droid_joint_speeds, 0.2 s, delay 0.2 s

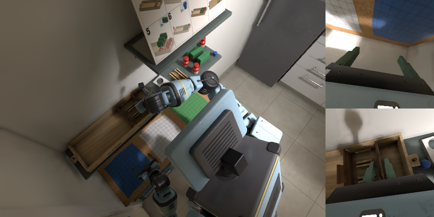R joints 136 19 -80 86 -116 98 75, 637 -93 1126, 63 -14 -76, -21 -98 0, 26. L joints 39 16 -27 135 0 -83 23, 501 140 856, 80 -17 -57, 20 98 -1, 110. Torso joints 369. Base. Camera 253 212 1978, 27 -35 -90, -84 -54 -4

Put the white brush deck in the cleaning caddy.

[0.11, -0.05, 0.08, -0.08, 0.09, 0.11, -0.03, 0.76, 0.00, 0.00, 0.00, 0.00, 0.00, 0.00, 0.00, 0.00, 0.000, 0.000, 0.000, 0.00]
